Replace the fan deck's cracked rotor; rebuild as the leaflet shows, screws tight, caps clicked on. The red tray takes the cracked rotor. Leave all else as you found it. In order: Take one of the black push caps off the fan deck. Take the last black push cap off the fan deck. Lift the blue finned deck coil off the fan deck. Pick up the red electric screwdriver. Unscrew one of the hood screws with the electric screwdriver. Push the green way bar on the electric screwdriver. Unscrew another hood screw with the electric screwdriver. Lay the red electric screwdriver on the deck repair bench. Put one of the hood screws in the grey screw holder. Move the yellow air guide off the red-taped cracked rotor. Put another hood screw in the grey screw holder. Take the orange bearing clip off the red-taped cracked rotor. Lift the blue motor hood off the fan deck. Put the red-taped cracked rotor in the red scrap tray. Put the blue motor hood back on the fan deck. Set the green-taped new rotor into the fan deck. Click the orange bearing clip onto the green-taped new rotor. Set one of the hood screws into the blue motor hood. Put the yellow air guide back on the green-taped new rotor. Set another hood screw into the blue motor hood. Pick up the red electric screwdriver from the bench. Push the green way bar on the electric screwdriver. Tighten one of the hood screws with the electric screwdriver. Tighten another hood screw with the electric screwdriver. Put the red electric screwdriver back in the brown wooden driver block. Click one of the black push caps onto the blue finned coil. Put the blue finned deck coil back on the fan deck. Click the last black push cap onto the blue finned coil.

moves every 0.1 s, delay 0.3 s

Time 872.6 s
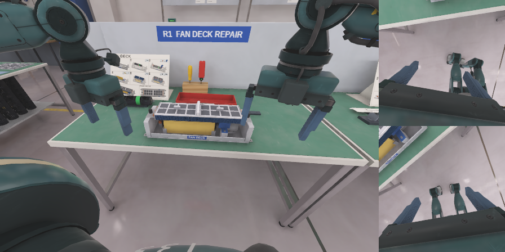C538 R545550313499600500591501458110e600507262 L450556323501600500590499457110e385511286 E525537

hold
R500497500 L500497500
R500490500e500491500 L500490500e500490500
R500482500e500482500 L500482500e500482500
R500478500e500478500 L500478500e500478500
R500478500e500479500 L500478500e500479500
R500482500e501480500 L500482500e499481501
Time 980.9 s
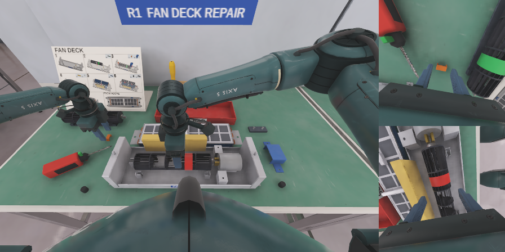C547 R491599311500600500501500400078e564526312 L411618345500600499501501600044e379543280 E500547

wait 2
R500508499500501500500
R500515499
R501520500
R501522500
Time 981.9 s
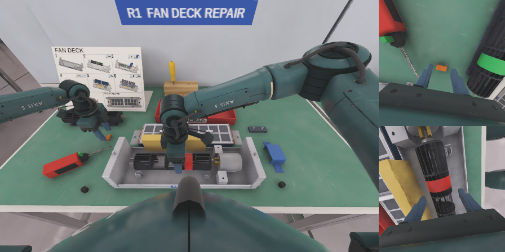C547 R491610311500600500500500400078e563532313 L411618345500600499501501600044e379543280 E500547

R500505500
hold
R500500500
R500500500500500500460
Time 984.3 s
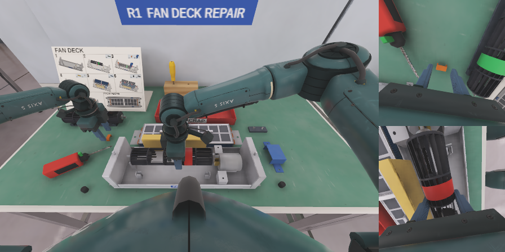C547 R491603312500600500499500400057e564527313 L411618345500600499501501600044e379543280 E500547

R514493548504501500500
R515499550505501500500
R516503550505501500500
R515506550504501500500
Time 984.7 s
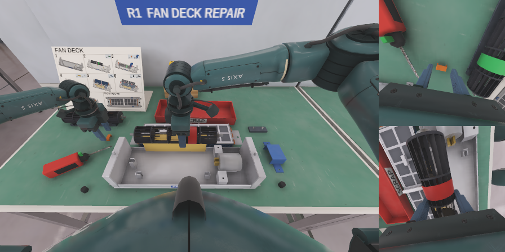C547 R495592329500600504499504400057e568523312 L411618345500600499501501600044e379543280 E500547

R514507550504501500500
R514508549505500500500
R515509549505500500500
R514511547505501500500
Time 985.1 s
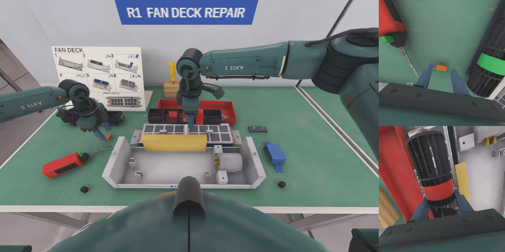C547 R502594351500599510497510401057e568527312 L411618345500600499501501600044e379543280 E500547

R513512546505501499500
R511512539504500499500
R508512530504500500500
R505510518
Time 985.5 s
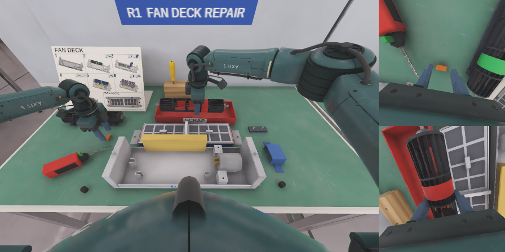C547 R508599372500599516496516401057e562533313 L411618345500600499501501600044e379543280 E500547

R502508508
R500505503
hold
hold
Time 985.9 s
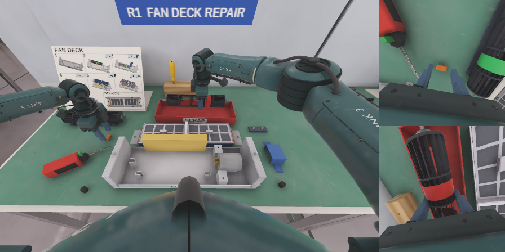C547 R511604384501598520496520402057e557538313 L411618345500600499501501600044e379543280 E500547

hold
R499504498
R499510497
R499518497
R499523498501500500500
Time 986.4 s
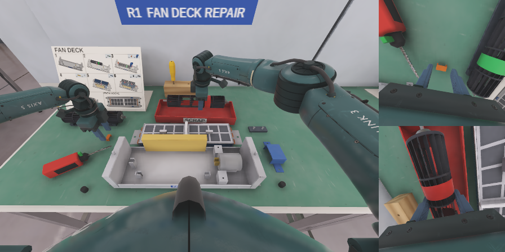C547 R511605384501598521496521402057e556539314 L411618345500600499501501600044e379543280 E500547

R500523499
R500519500
R500514500
R500509500500499500500
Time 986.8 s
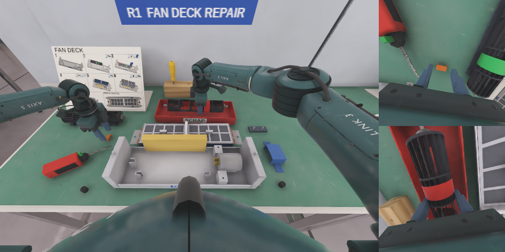C547 R511614383501598521496521402057e556543313 L411618345500600499501501600044e379543280 E500547

hold
hold
hold
R500500500500500500511 L500496500500500500534
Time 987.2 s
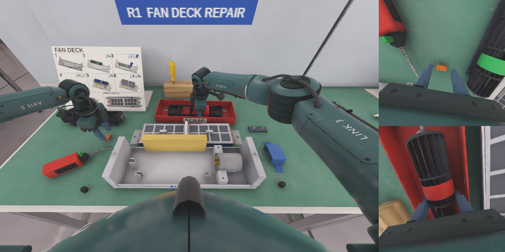C547 R511619383501598521497521402057e555546313 L411618345500600499501501600044e379543280 E500547

L499491500
L496483503501500500500
R499501499 L491478507
L481476514502500500500
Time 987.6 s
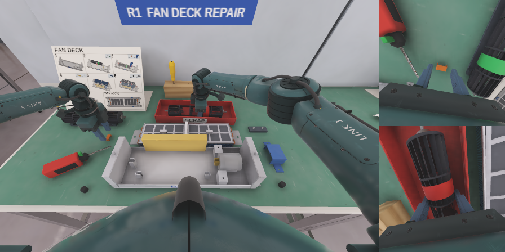C547 R511619383500598521497521402066e555546313 L411617345500600499501501600051e379542279 E500547

L472478522504500500500
L465484527505500500500
R499500499 L463489529505500500500
R499497499 L463494529505499501500
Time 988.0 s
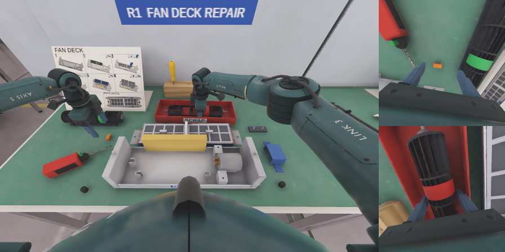C547 R511619383500598521497521402068e555546313 L405608350500600502501498600078e378539279 E500547

R500493498 L464498528505499501500
R500486496 L469500524504500501500
R500479495 L475501519503500501500
R500472495 L483501513503500500500
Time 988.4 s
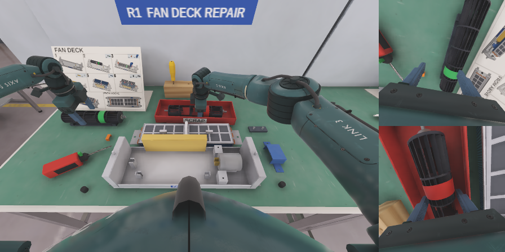C547 R511617382500598521497521402068e555545313 L387603364500600510500490600078e382540283 E500547

R501469493 L490501508
R507471489499501500500 L495501504
R515474483498500500500
R526480476497500500500e539480493
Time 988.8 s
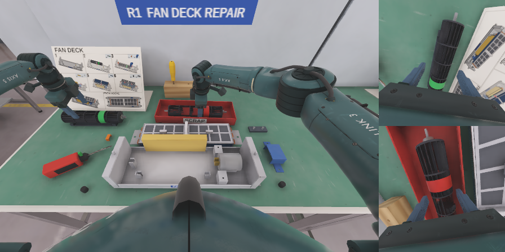C547 R511608380501598521497521402068e561538313 L380604369501599513500487599078e386541288 E500547

R535485470497500500522e547481489
R540489468496499500500e549486485
R542493467495499500500e547490482
R542496467495500500500
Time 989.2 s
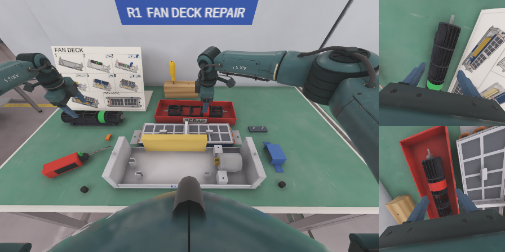C547 R519597372501598519497519402068e577529311 L379604370501599513500487599078e386541288 E500547

R542497467495500500500
R543498468496499500500
R544499467496499500500
R543500467495499500500
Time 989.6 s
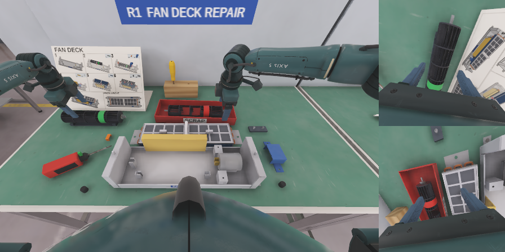C547 R537594357501599514498514401090e597526302 L379604370501599513500487599078e386541288 E500547

R543502467495499500500
R543506468495500500500
R542508468496500500500
R540513469496499500500e526505463
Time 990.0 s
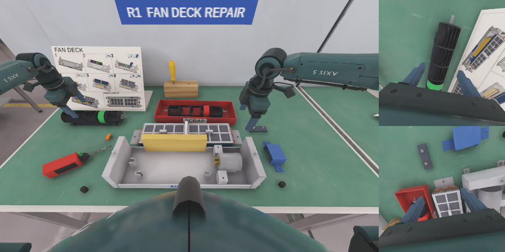C547 R556593343500600508499508400090e614527288 L379604370501599513500487599078e386541288 E500547

R537518472496499500500 Le500496500
R528523479497500500500
R518526486498500500500
R509521493
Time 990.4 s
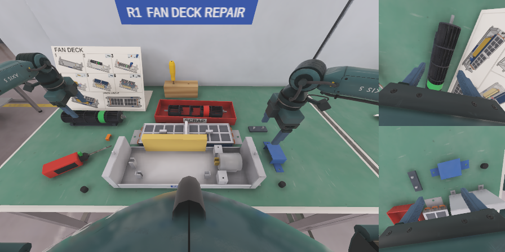C547 R574598330500600503500503400090e626529272 L379604370501599513500487599078e386540288 E500547

R503513498 L500500500
R501506500
R500502500
hold
